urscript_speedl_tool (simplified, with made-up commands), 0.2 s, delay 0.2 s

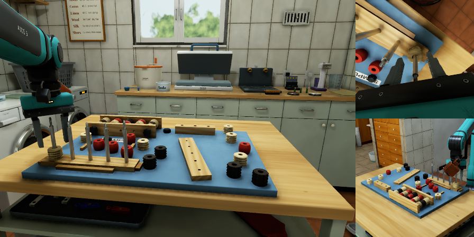R -329 215 561, 0 100 0, -78 0 -62, 50. Camera 1180, 0 26 96, 100 0 0

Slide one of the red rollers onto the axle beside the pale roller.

speedl(in_tool([-0.015, -0.102, -0.154, 0.00, 0.00, 0.00]), a=5)
rq_move(138)
